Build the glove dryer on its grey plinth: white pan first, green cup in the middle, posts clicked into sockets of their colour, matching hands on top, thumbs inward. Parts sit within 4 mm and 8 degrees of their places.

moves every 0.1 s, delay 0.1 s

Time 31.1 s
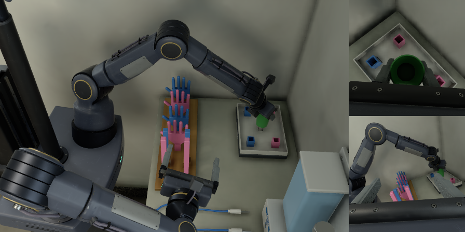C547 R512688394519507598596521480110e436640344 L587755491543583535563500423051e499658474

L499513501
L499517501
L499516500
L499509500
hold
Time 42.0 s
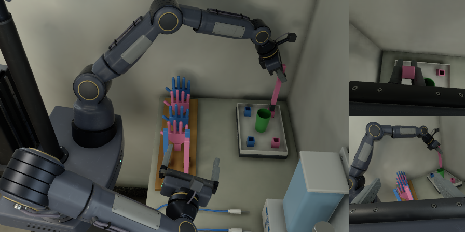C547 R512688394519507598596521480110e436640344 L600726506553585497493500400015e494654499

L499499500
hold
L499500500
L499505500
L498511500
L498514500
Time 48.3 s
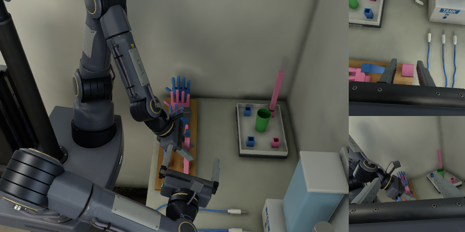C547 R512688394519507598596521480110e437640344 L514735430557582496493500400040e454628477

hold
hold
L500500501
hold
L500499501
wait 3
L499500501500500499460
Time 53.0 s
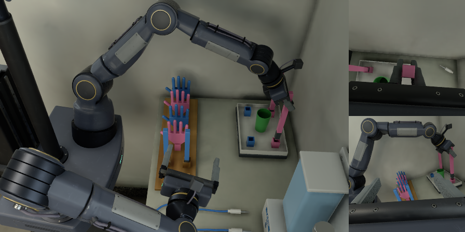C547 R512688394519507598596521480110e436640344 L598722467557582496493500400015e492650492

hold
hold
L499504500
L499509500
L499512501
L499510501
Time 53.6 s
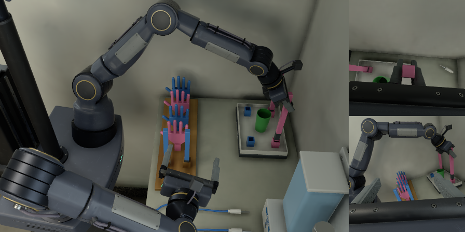C547 R512688394519507598596521480110e436640344 L598724467557582496493500400015e493651492

hold
L499501500
hold
hold
L498506500
L498512500
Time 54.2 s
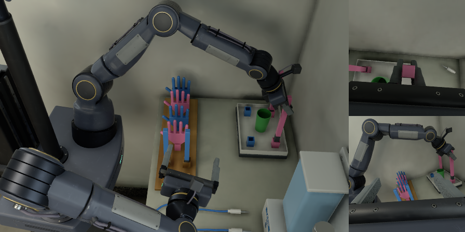C547 R512688394519507598596521480110e436640344 L598727467557582496493500400015e494652492

L499514501
L499513501
L499511501
L499508500
L499512500
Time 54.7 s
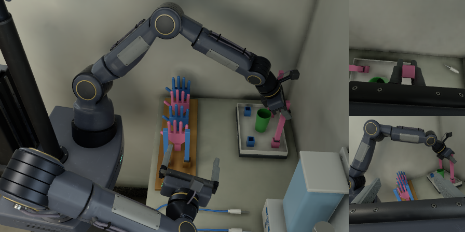C547 R512688394519507598596521480110e436640344 L598733467557582496493500400015e495653491

L499515500500500501500
hold
hold
L498510501
L498505501
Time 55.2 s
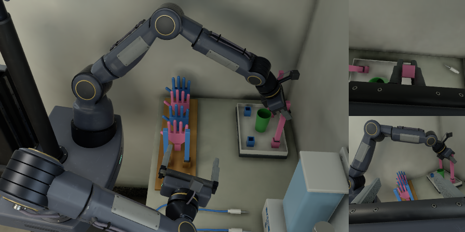C547 R512688394519507598596521480110e437640344 L598733467558582496493500400015e496654491

L498501501
L498497500
hold
L498496500
hold
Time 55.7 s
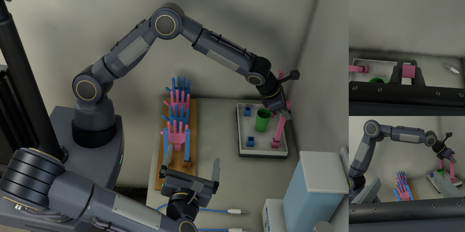C547 R512688394519507598596521480110e436640344 L598733467557582496493500400015e495653491

hold
L498496500500500500525
hold
hold
hold
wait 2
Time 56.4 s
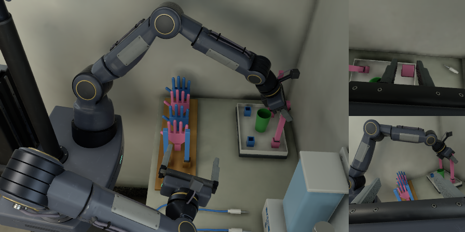C547 R512688394519507598596521480110e436639344 L598732467558582496493500400040e495653491

L495496501
L489484501
L478476502
L465476502500500501500
L455481501
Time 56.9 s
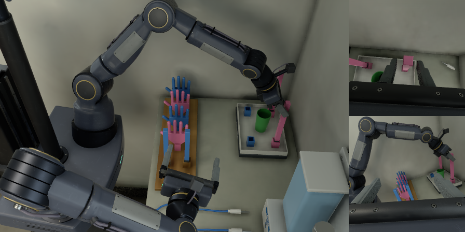C547 R512688394519507598596521480110e436640344 L592725468557582496493500400040e490648492

L448484500500500501500
L444486499
L443488497500500501500
L443491494500500502500e460483512
L443493490e462487513
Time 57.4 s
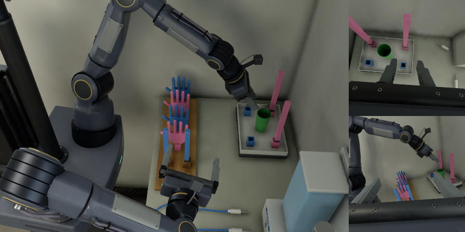C547 R512688394519507598596521480110e436640344 L564718467557582496493500400040e469634497

L443495485500500502500
L445497480
L448499476501500502500
L448502472501500503500
L449505471
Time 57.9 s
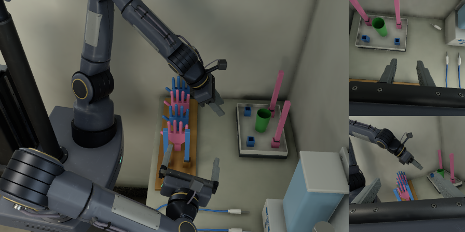C547 R512688394519507598596521480110e437640344 L536716458554584497493500400040e451629503

L448506472500500502500
L446507478500500502500
L445507487500500502500
L443507495
L442508501500500502500
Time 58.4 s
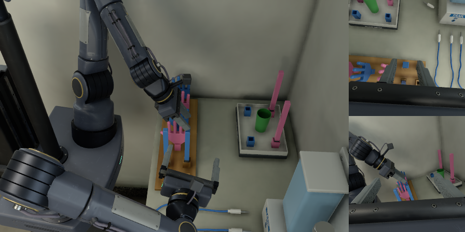C547 R512688394519507598596521480110e437640344 L508719447552585497493501400040e444628506

L452510504
L467513505
L484518503
L499524501
L507527500
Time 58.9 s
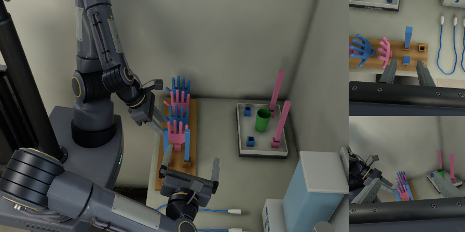C547 R512688394519507598596521480110e437640344 L490727449551586497493501400040e439629511

L510529500
L511529500
L510527500
L506519500
hold
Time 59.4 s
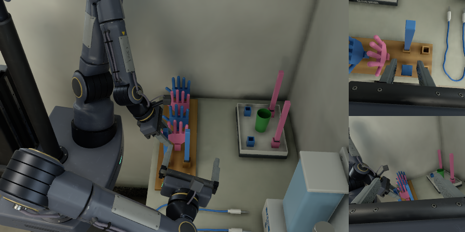C547 R512688394519507598596521480110e437640344 L496742449550586497493501400040e451628496

L500501501499500500500
hold
hold
L499499500500500500460
hold
hold
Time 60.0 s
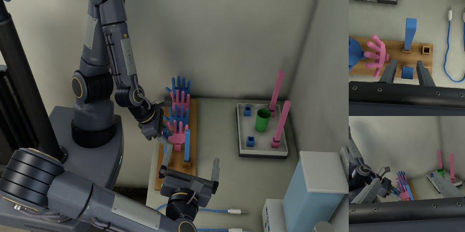C547 R512688394519507598596521480110e437640344 L497743449550587497494500400040e453628493

hold
hold
hold
L499493501
L499482501
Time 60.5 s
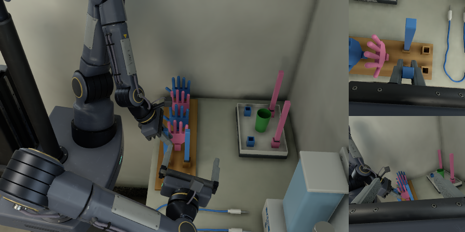C547 R512688394519507598596521480110e437640344 L497743449550586497493500400015e453628493

L500470501
L500463501
L505458503
L513454508
L523455514
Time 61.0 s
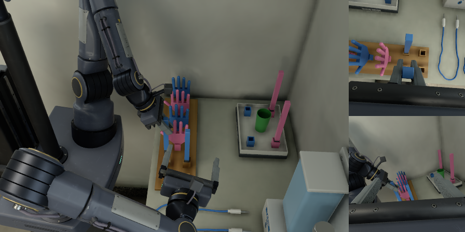C547 R512688394519507598596521480110e437640344 L497727449550586496493500400015e442628507

L533461519
L540472523
L545479526
L544487529
L544493532
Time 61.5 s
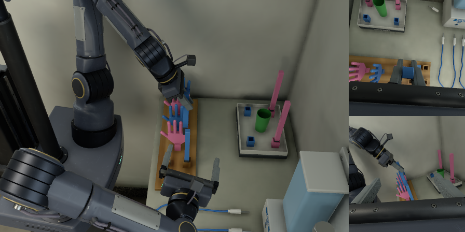C547 R512688394519507598596521480110e437640344 L516709459550587496494499400015e436630514

L542501535
L540508537
L539513538
L539516537
L540516536
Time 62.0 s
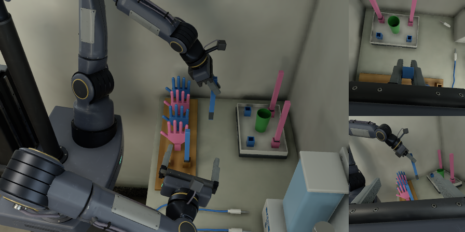C547 R512688394519507598596521480110e437640344 L538711477550587496493500400015e444629509

L540516535
L540516535
L540517535
L540518533
L539520532
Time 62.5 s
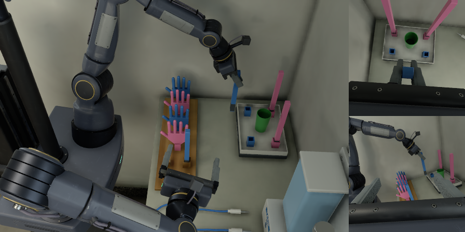C547 R512688394519507598596521480110e436640344 L560720495550587497494500400015e462633505

L533520527
L525520521
L514514512
L504506504
L500500500
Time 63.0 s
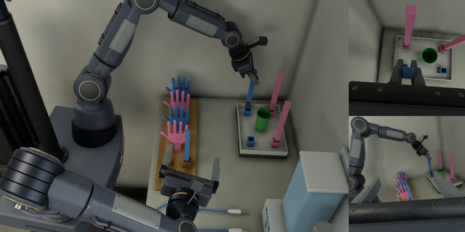C547 R512688394519507598596521480110e436640344 L576730508550587496493500400015e478642508

hold
hold
hold
L499501500
L500503500
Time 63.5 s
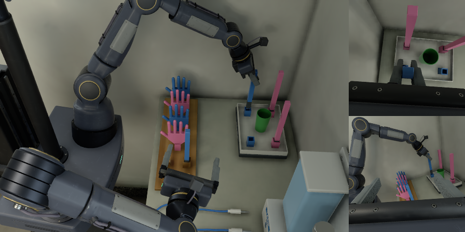C547 R512688394519507598596521480110e436640344 L577731508550586497493500400015e478642508

L500508500
L500511500
L499509499
hold
L498499500
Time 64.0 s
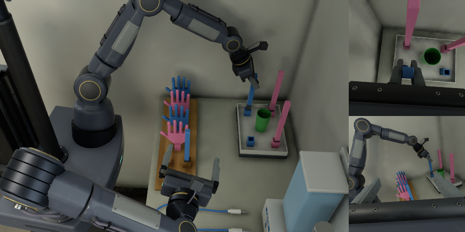C547 R512688394519507598596521480110e436640344 L577735508550587497493500400015e480644508

hold
L499500500
L499505500
L499511500
L499514500
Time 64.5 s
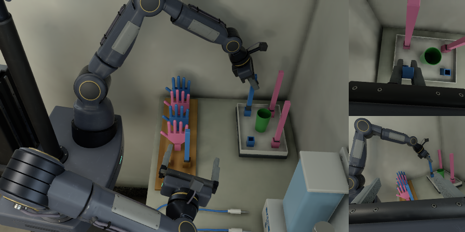C547 R512688394519507598596521480110e436640344 L577736508550586497494500400015e481644508

L499513500
L499511500
L499509500
L499512500
L499515500
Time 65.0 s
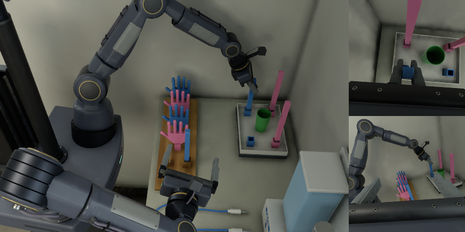C547 R512688394519507598596521480110e436640344 L577740508550586497494500400015e483646508

L499516500
L499514500
L499510500
L499506500
L499502500
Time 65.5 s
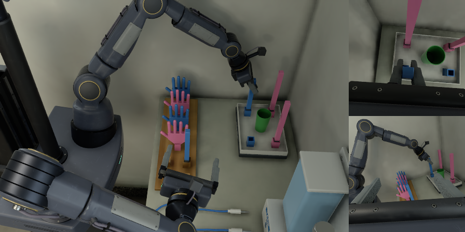C547 R512688394519507598596521480110e437640344 L577741508550586497494500400015e483646508

L499498500
L499497499
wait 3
L499497500500500500525
hold
hold
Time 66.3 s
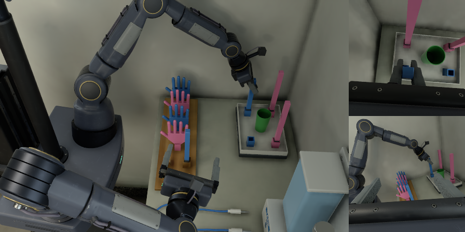C547 R512688394519507598596521480110e436640344 L577741508550586497494500400015e482646508

hold
hold
hold
hold
hold
L496494500
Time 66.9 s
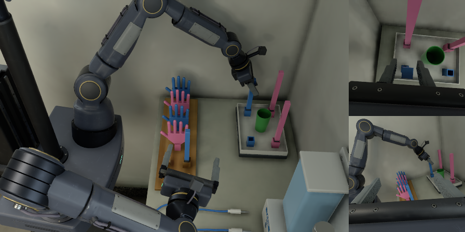C547 R512688394519507598596521480110e436640344 L577740508550586497494500400040e482645508

L492485500
L484481500
L474487501
L464496501
L455502499500500499500
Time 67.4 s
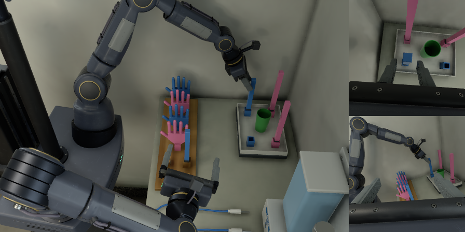C547 R512688394519507598596521480110e436640344 L569734508550586497494500400040e475641508

L449503495
L447503489500500499500
L451498480500500499500
L458491470500500499500
L466486462500500499500
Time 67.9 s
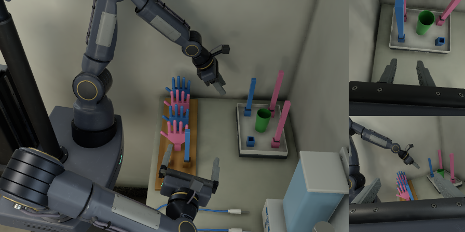C547 R512688394519507598596521480110e436640344 L546735504552585497494500400040e457632508

L471483457
L474482456
L474482455500500499500
L472484455
L471486456
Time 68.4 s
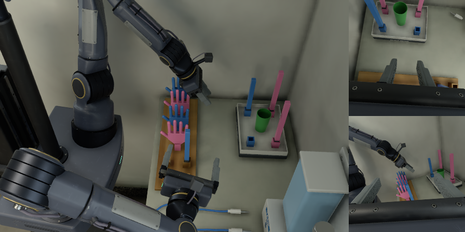C547 R512688394519507598596521480110e437640344 L529726480554584497493501400040e442629508

L470488457499500500500
L468489456
L468493457
L470498458
L476505464500500500500
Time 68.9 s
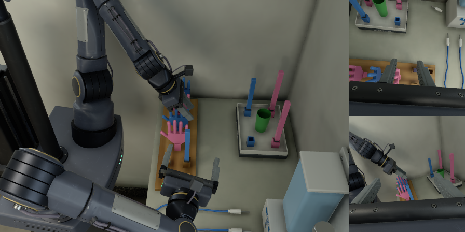C547 R512688394519507598596521480110e437640344 L513721457554584497493500400040e439629511

L487513475
L498520487
L506526495
L510528499
L510527500
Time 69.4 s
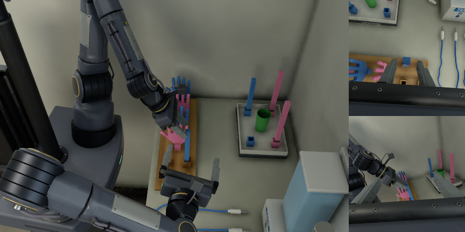C547 R512688394519507598596521480110e437640344 L510730448554584497494501400040e446627498

L510526500
L510524500e517502468
L507518500
L503508500
hold
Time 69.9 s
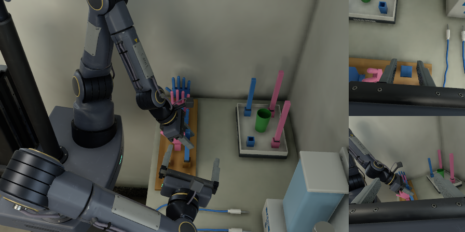C547 R512688394519507598596521480110e436640344 L515742447554584497493500400040e455628483

hold
hold
L499500501500500500460
hold
hold
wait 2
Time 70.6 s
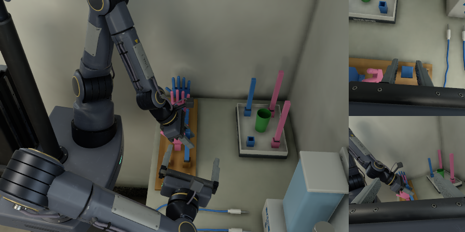C547 R512688394519507598596521480110e437640344 L515743447554584497493500400028e455628482

hold
hold
hold
L499493500
L500482500
L500472501
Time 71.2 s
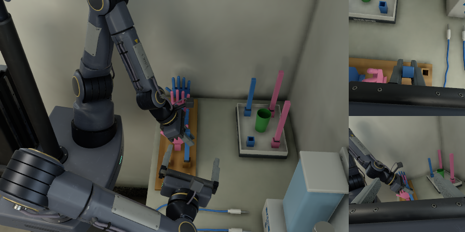C547 R512688394519507598596521480110e437640344 L515742448554584497493500400015e455628483

L499467502
L503464503
L511461506
L522469511
L534482517
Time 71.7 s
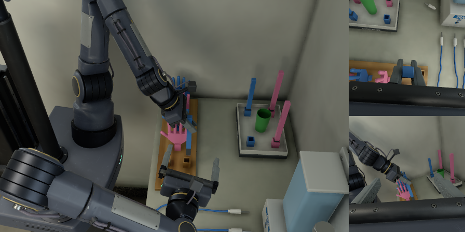C547 R512688394519507598596521480110e437640344 L517724449554584496493500400015e446627499

L543495520
L547501520
L549504520
L548506519
L549507518
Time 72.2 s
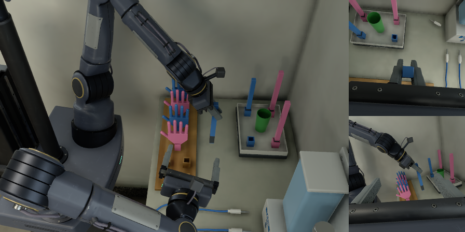C547 R512688394519507598596521480110e437640344 L539721458554584497493500400015e454628496

L549506518
L549507517
L547508516
L540510514
L529513510
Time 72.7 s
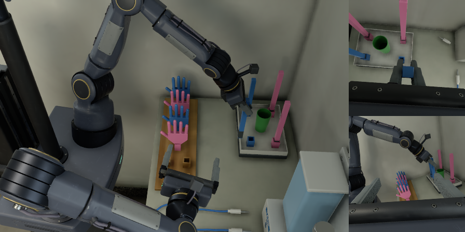C547 R512688394519507598596521480110e436640344 L566725466554584497493500400015e472635492

L516512505
L506506502
hold
hold
hold
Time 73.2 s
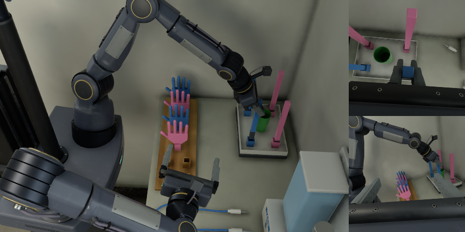C547 R512688394519507598596521480110e436640344 L575730469554584497493500400015e479639492

L499501500
L500502500
L500505500
L499507501
L499508501
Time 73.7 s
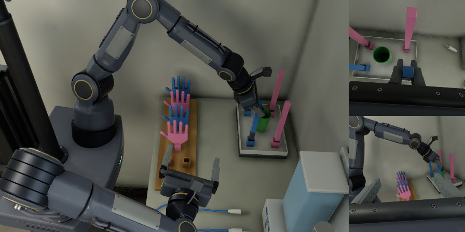C547 R512688394519507598596521480110e436640344 L575731469554584497493500400015e480640492

L499507500
L499505500
hold
hold
hold
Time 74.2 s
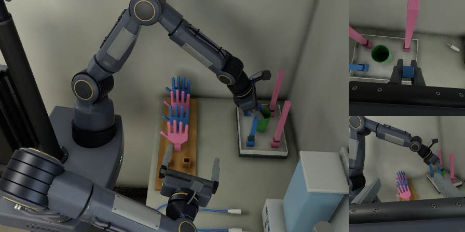C547 R512688394519507598596521480110e436640344 L575735469554584497493500400015e481641491

L499505500
L499512500
L499514500
L498513501
L498511501
L499509501
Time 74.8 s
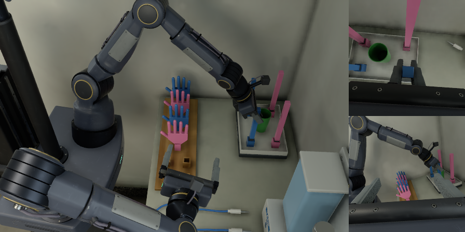C547 R512688394519507598596521480110e436640344 L575740469554584497493500400015e484642489

L499510500
L499513500500500500500
L499514500
hold
L499510501
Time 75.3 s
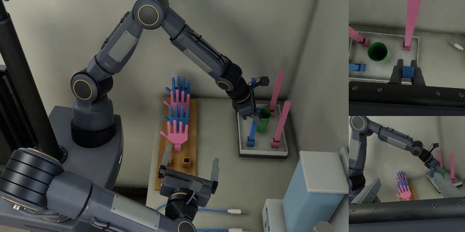C547 R512688394519507598596521480110e437640344 L575741469555584496493500400015e484643489

L499505501
L499501500
L499497500
L499496500
hold
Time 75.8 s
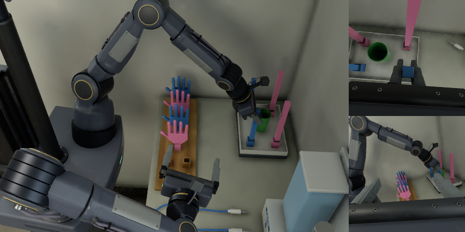C547 R512688394519507598596521480110e437640344 L575741469554584496493500400015e484642489

hold
hold
L499496500500500500525
hold
hold
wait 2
